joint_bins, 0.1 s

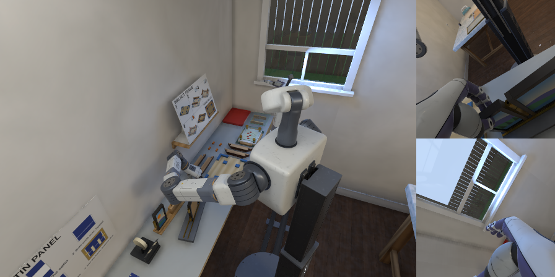R joints 33 15 29 143 -16 -96 102, 444 -499 637, 98 -20 5, -18 -93 -31, 96, tips 15 -12 123, 21 106 124, 4 106 125, -13 107 122, -28 104 102. L joints 62 23 -81 62 106 -86 -115, 518 100 169, 3 -8 -100, 83 56 -2, 15, tips 15 -32 124, 24 -62 125, 6 -62 125, -10 -43 55, -22 -42 51. Torso joints 890. Base. Camera -277 668 1245, 60 -52 -61, -69 -72 -6

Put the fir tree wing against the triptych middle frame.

128 128 128 128 128 128 128 255 128 128 128 128 128 128 128 128 128 128 128 128 128 128 128 128 128 128 128 128 128 128 57 128 130 128 128 126 128 128 126 128 128 128 128 128 128 128 128 128 128 128
